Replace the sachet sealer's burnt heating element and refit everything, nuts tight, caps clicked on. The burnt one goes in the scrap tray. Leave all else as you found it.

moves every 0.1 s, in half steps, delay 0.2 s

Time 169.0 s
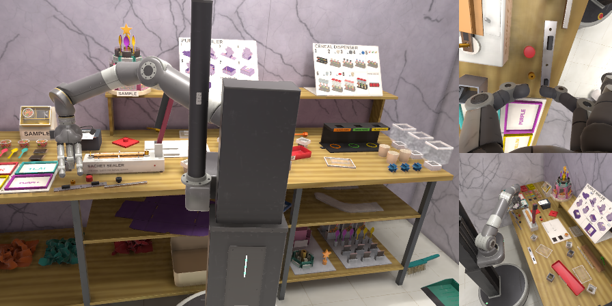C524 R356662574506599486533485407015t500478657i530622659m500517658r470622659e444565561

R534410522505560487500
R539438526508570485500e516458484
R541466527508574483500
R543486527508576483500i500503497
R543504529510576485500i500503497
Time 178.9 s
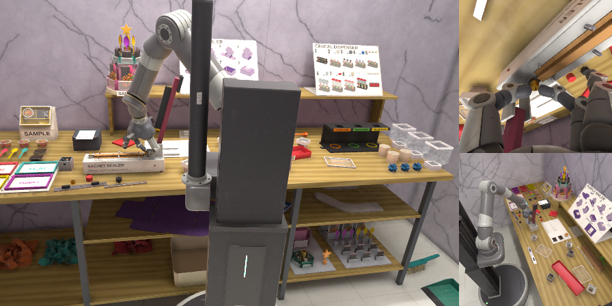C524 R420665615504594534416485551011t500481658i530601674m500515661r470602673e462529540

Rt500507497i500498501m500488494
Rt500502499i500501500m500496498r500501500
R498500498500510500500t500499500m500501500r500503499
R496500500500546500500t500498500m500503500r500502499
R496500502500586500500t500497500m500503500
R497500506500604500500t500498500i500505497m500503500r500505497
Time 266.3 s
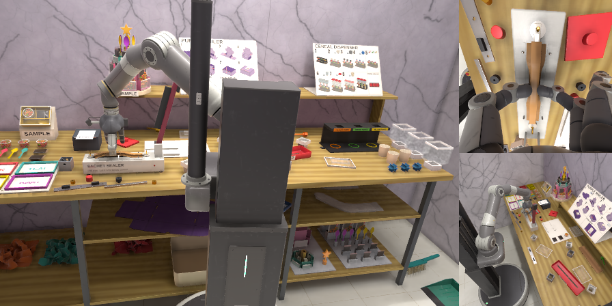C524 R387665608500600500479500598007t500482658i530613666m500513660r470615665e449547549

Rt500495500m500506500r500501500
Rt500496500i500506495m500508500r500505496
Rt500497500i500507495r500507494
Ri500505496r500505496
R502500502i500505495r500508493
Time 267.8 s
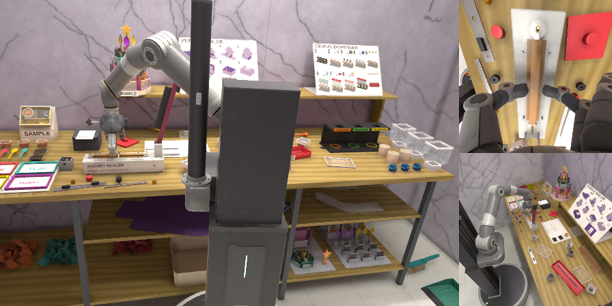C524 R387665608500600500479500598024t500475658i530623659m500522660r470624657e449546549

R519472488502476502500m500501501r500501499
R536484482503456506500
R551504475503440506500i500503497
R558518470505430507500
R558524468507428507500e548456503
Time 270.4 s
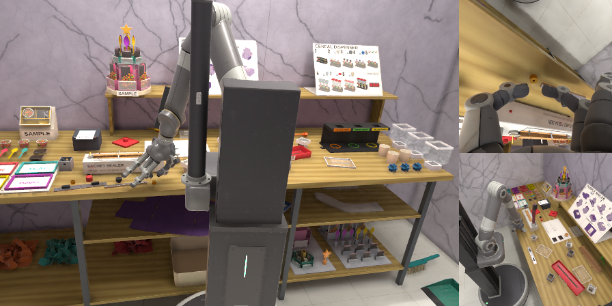C524 R435678581473596509432488428021t500476658i530622659m500521660r470625657e489521559

R500524500
R502514498
hold
hold
Rt500504500i500503497m500496500
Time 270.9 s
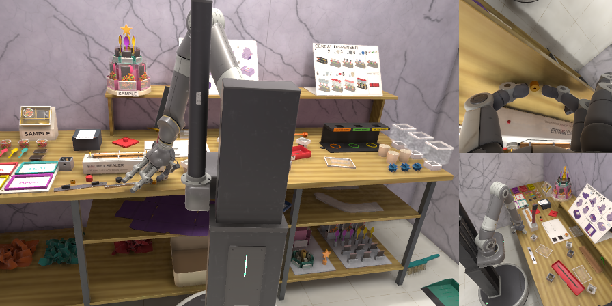C524 R435684581473596509432488428021t500476658i530622659m500521660r470625657e484525562

Rt500505500m500495500
Rt500505500m500495500
Rt500504500i500503497m500495500
Rt500503500m500495500
Rt500499500m500500501
R500500500t500501499i500503497m500497498r500498502
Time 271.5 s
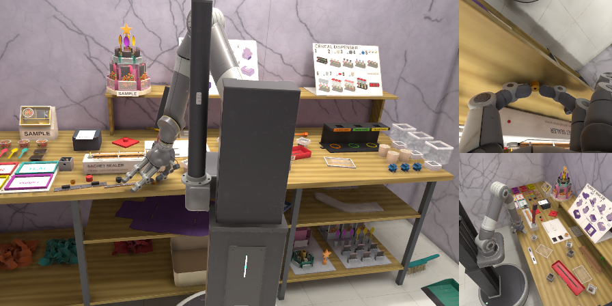C524 R435684581473596509432488428011t500481658i530621660m500516660r470625657e484524562

Rt500503498i500499500m500493496r500493506
Rt500506497i500495504m500489495r500493506
Ri500494505r500492506
Ri500495504r500492506
Ri500496503m500490494r500492506
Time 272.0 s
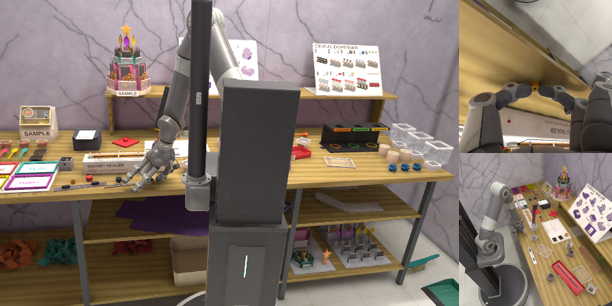C524 R435684581473596509432488428010t500481658i530614666m500515661r470619662e484524562

Rr500492505
R500498500i500497502r500492505
R500488500r500492505
R500474502500502500500r500492505
R495458513498516498500
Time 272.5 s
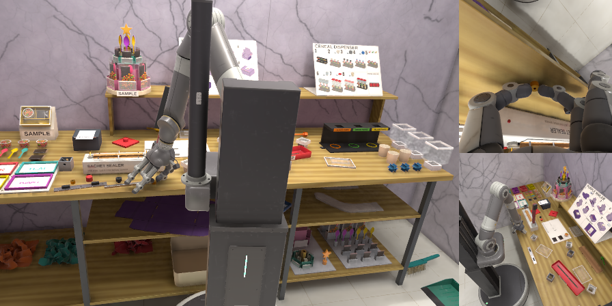C524 R435684581473596509432488428010t500481658i530609670m500514661r470606670e485524561

R487448525496534496500t500507496i500499501r500496502
R478450540495554493500
R474456550493568491500
R472460555495574493500r500498501
R472460557499576494500
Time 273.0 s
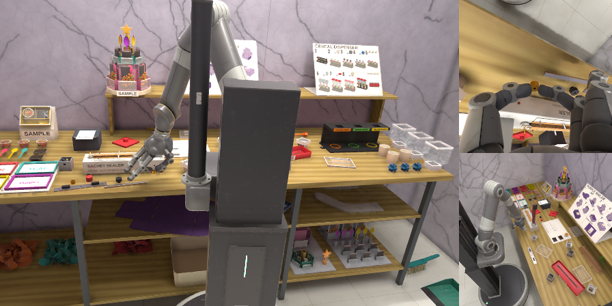C524 R432672589480597514412489454010t500481658i530607671m500514660r470599675e485518550

R472460555503576494500
R472460555504576496500e457514469
R474462555506574499500
R474464557510572499500
R475478548512564499500
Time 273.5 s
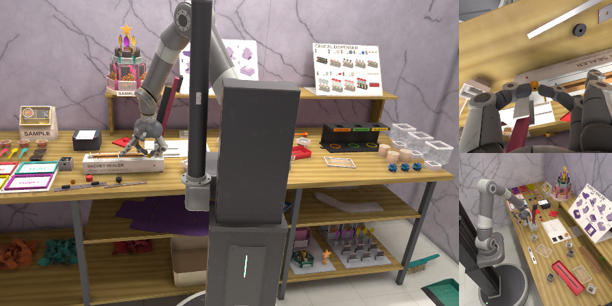C524 R425661602496598520402492518010t500481658i530606672m500514660r470597676e475521542

R480496538510552501500
R491514523506528501500
R499524508504508500500
R500518500502500500500
hold
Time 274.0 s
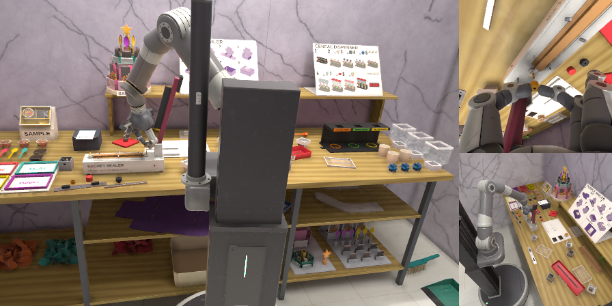C524 R420658615509596527425489565010t500481658i530606672m500514660r470597676e463529538

hold
hold
hold
hold
R500500500498500500500
R500502500
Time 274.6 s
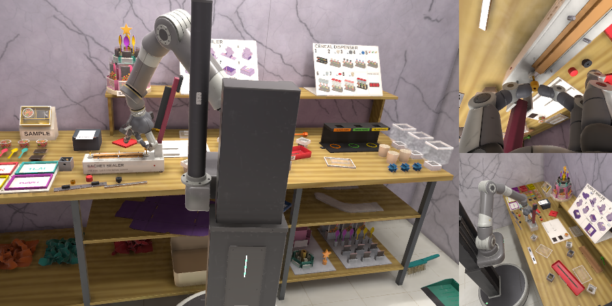C524 R420660614509596527425488565010t500481658i530606672m500514660r470597676e462529538

R500504500498500500500
R500506498
R500510500
R500514500
R500514500
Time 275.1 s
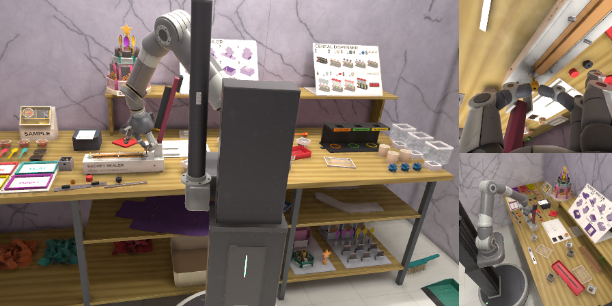C524 R420661614509596526425489565010t500481658i530606672m500514660r470597676e461530540

R500514500
R500510500
R500506500
R500502500
hold
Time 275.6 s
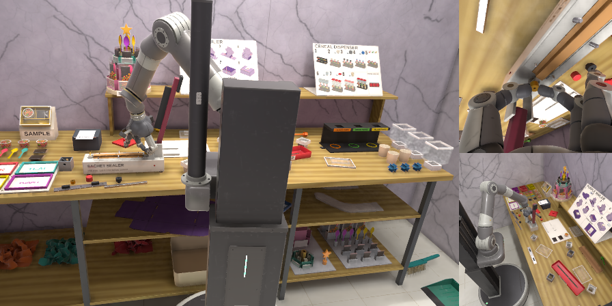C524 R420665614509596526425490565010t500481658i530606672m500514660r470597676e460531540

hold
R500502502500548500500t500509495i500502498m500487493
R500502504500598500500m500486493
R500502504500614498500t500509494r500499500
R501502506500616500500e449560505
R503502506500614500500
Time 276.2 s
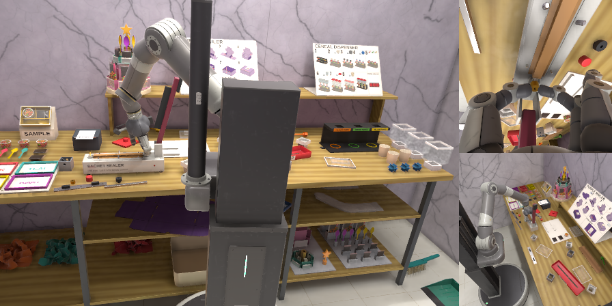C524 R420665615520596519463490593010t500482658i530603674m500515660r470597676e455536539

R504502504500606500500r500498500
R504502502500566500500
hold
R502502498500502500500
hold
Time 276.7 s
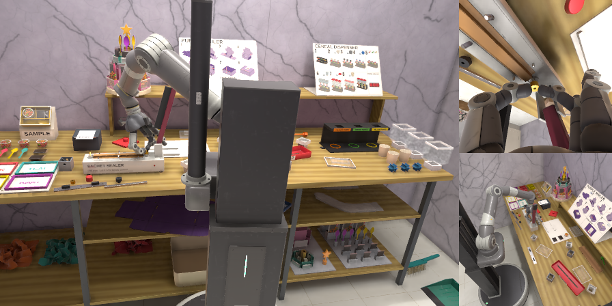C524 R420665615527596497545490589010t500481658i530602674m500514660r470594676e445549543

R502502498500498498500t500507496i500505497m500489495
R500502498501498492500t500503499i500502499m500496499
R500502498502492486500t500499500i500501500m500501500
R500502498503458490500t500497500m500502500
R500502498502422496500t500496500i500499500m500504500
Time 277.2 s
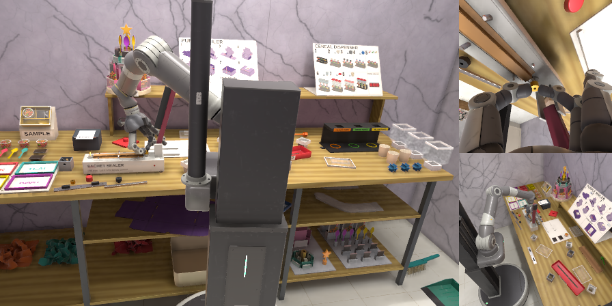C524 R420665615533595499543486589010t500481658i530603674m500515661r470594676e443552542

R502498496500408500500i500498501
R502498496500404500500t500499500i500509495r500512494
R500500496502404500500i500516489m500501499r500517491
R501500494502406500500t500501500r500521488
R503498494500408500500i500513490r500517489
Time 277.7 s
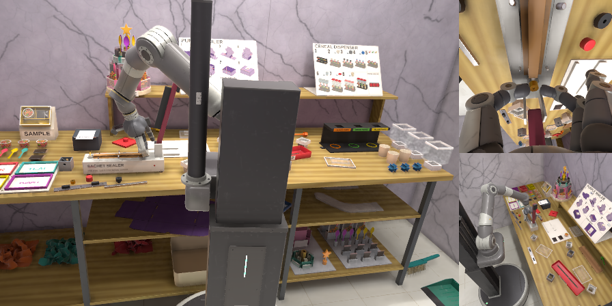C524 R420665615525594523469486594017t500478658i530606671m500518661r470600673e448542536

R502498498500414500500i500509493r500511492
R502498500500448502500i500506495r500507494
R500500498500484502500i500503497r500505496
Ri500502498
hold
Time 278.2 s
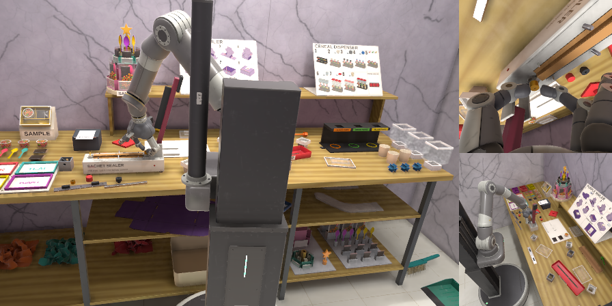C524 R420665614504594534416485552016t500479658i530623659m500519660r470623658e461529538

R502498502
R502498502
R502500502t500505500m500495500
R502500500500504500500
R500500500500506500500t500499500m500495500
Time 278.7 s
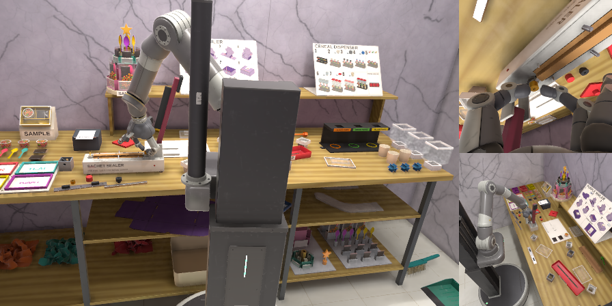C524 R420665614504594534416485552016t500479658i530624657m500518660r470625657e461529538

R498500502500508500500t500498500m500499500
R498502502500530500500t500503498i500498501m500495498r500499501e475518485
R500502502500568500500i500494505r500497503
R498500502500592498500t500505498i500493506m500495497r500495504
R498502504500598498500t500505498i500494505m500493496r500495504
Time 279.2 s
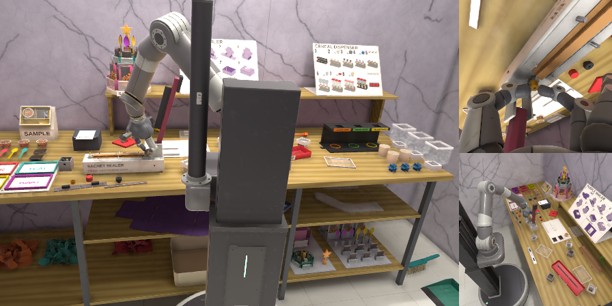C524 R420665615511594532428485568011t500480658i530623658m500515660r470624658e459531536

R498502504500600500500i500492506m500492496r500495504
R498502504500600500500t500506497i500493505r500493505
R500502504500598500500i500493505m500491495r500493505
R500502504500598500500t500507497i500494504m500490495r500493505
R500502504500578500500i500494503m500489494r500493505
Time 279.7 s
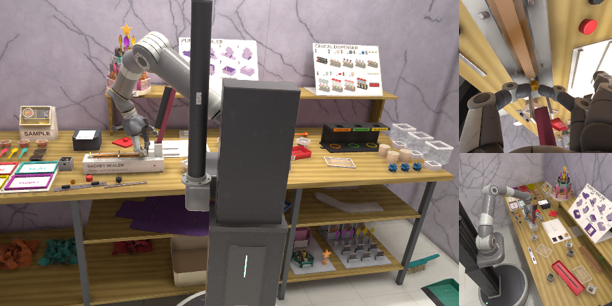C524 R420665615533594509514485598011t500481658i530612667m500515660r470615665e445547538

R500502502500536502500
Rt500508496i500495503m500487493r500495503
R500502500500500500500i500495503m500487492
Ri500495503m500486492r500497502
R500502502t500509495i500495503m500485491r500496502
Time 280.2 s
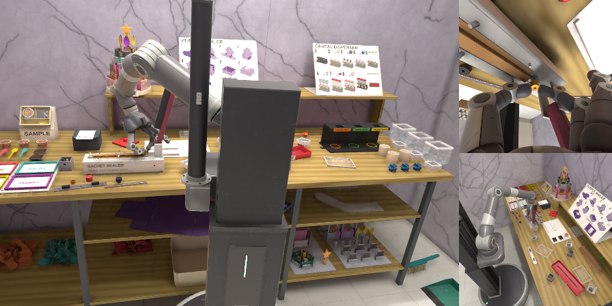C524 R420665615534594494556485582011t500481658i530603672m500515661r470605671e442554544

Rt500505498i500499500m500492496r500498501
Rt500501500i500503498m500499500r500501499
R500502502500476500500t500498500m500502500e500494486
R500502500500434500500t500497500m500503500r500502499
R500500496500404500500t500497500i500501500m500504500
R502498496500396500500i500502499m500503500r500502499
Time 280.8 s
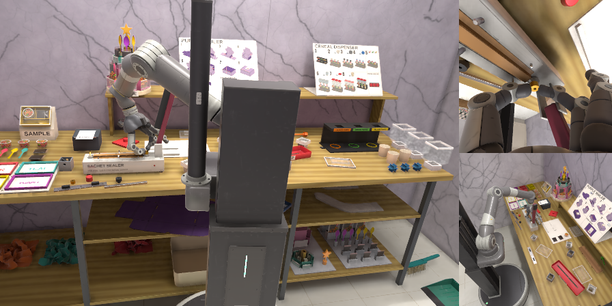C524 R420665615534594499543485589012t500480658i530602672m500515661r470604672e442554543

R500498496500396500500t500500499i500511493r500510493
R500500496502396500500t500501500i500515491r500514490
R503500494502396500500i500512492
R503498494500398502500i500506495
R502498498500422502500i500505496r500505497
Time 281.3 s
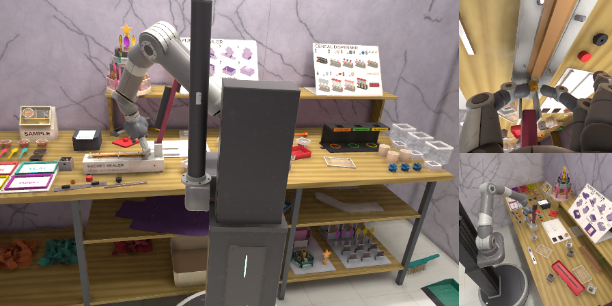C524 R420665615517594530440485578017t500479658i530617664m500519661r470617663e454535535

R502498500500464500500i500506495r500505496
Ri500505496
Rr500503498
hold
Ri500501499
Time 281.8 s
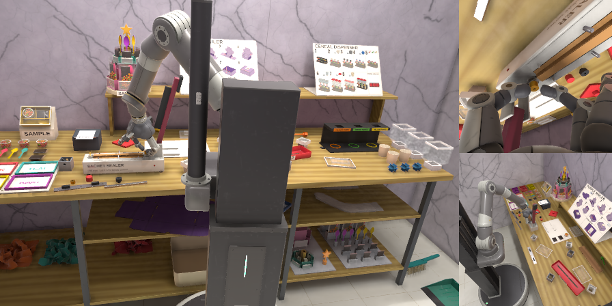C524 R420665614505594534416486552017t500479658i530623658m500519661r470624658e461530537

Rt500504500i500501499m500495500r500501499
R500500500500502500500t500505500m500494500
R502500502500504500500t500500499r500502498
R500500502500508500500t500499499m500494499
R498500502500516500500t500502498m500496497r500501499
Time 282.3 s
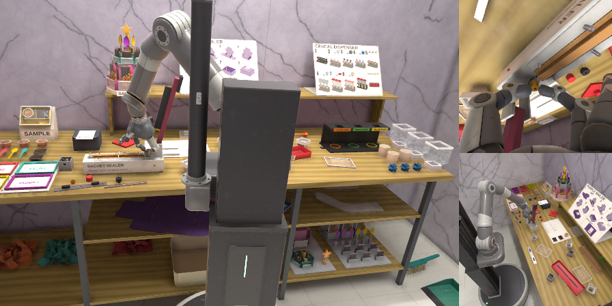C524 R420665614505594534416486553011t500481659i530624657m500515661r470623659e461530537

R498500502500548500500t500506497i500494505m500492495r500499501e466528480
R500500502500582500500t500510495i500493506m500487492r500495504
R498500504500598500500i500492506m500486491r500492507
R498500504500600500500t500510495i500492506m500485491r500492507
R498500504502598500500i500492506r500492506
